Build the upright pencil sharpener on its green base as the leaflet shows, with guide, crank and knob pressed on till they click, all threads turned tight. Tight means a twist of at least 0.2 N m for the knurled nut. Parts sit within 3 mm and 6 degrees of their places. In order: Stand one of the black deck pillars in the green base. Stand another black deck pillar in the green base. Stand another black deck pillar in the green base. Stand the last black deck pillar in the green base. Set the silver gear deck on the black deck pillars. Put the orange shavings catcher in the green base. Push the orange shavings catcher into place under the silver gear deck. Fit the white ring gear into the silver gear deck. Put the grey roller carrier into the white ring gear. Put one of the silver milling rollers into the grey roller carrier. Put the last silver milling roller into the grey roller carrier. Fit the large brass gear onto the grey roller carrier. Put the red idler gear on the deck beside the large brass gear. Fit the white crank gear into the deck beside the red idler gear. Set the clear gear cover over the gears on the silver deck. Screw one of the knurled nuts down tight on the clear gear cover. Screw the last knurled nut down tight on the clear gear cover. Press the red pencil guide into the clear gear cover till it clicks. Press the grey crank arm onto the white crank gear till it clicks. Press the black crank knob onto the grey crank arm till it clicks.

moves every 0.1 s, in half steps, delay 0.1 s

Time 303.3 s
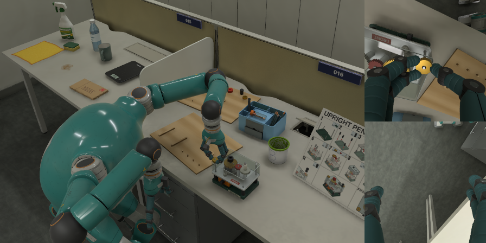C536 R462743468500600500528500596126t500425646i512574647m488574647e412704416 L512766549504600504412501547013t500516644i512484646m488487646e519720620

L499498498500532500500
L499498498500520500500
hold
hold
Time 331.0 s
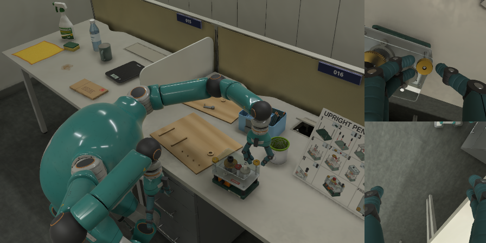C536 R462743468500600500528500596126t500425646i512574647m488574647e412704416 L552765541497600501589504455031t500525646i512477647m488477647e520719605

Lt500495500i500505500m500505500
Lt500495500i500505500m500505500
Lt500495500i500505500m500505500
Lt500500499i500505500m500505500
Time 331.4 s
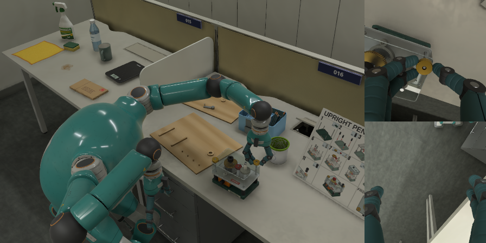C536 R462743468500600500528500596126t500425646i512574647m488574647e412704416 L552765541497600501589504455019t500519646i512482647m488483647e520719605

Lt500497499i500503499m500502499
Lt500490496i500507497m500506497
L502500501t500484494i500510496m500509496
Lt500484494i500511496m500511496
Li500512496
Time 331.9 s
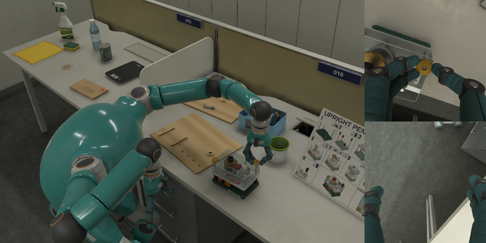C536 R462743468500600500529500596126t500425646i512574647m488574647e412704416 L552765541497600501589504455016t500517645i512484647m488484646e520719605

hold
L500500500500520500500
L500500500500554500500
L500498500500584500500
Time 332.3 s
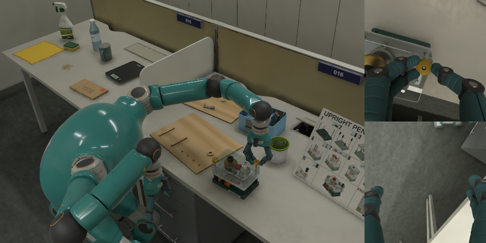C536 R462743468500600500528500596126t500425646i512574647m488574647e412704416 L552765540497600502584504445015t500517645i512484647m488485646e520719605

L498498501499604498500
L498500501499614498500
L498500501502618499500
L498498501502618499500
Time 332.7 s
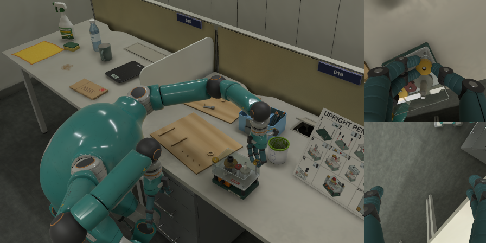C536 R462743468500600500528500596126t500425646i512574647m488574647e412704416 L552765540498600503531503405015t500517645i512485647m488485646e520720605

L498498501499616498500
L499500502499616498500
L499498502502618499500
L499498502502618499500
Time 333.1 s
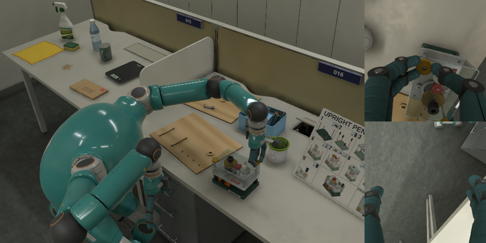C536 R462743468500600500528500596126t500425646i512574647m488574647e412704416 L551765540502600503438503421015t500517645i512485647m488485646e520720605

L501500502500616500500
L501498504499616498500
L501498504499618498500
L501500502502618499500
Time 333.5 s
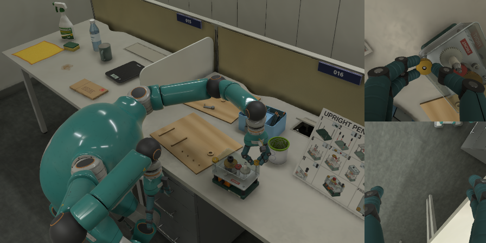C536 R462743468500600500528500596126t500425646i512574647m488574647e412704416 L551765541504600500400504497015t500517645i512485647m488485646e520721607

L502498501502616499500
L502498501500610500500
L502500501499600498500
L502500501499572498500
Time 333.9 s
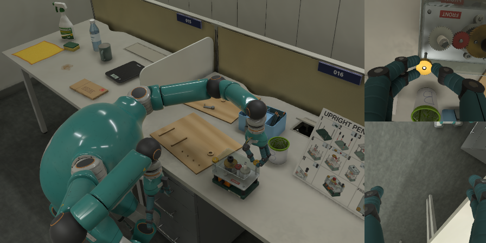C536 R462743468500600500528500596126t500425646i512574647m488574647e412704416 L551765541502600498431503572015t500517645i512485647m488485646e520722609

L502498501500534500500
hold
hold
Lt500489496i500508497m500508498
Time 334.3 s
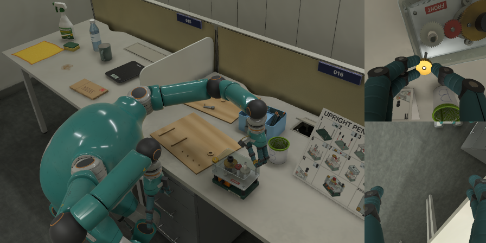C536 R462743468500600500529500596126t500425646i512574647m488574647e412704416 L551765541502600497450503587015t500517645i512485647m488485646e520723609

Lt500496499i500503499m500503499
Lt500501500i500499500m500499500
Lt500502500i500498500m500498500
Lt500503500i500497500m500497500
L500500500t500504500i500496500m500496500
Lt500506500i500494500m500494500
Lt500504500
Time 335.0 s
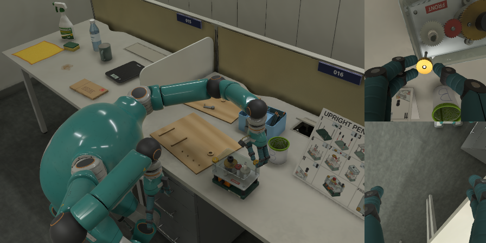C536 R462743468500600500528500596126t500425646i512574647m488574647e412704416 L552765541502600497450504586023t500521646i512480647m488482647e520723609

Li500497500
hold
L500500500500494500500
L500500500500464500500
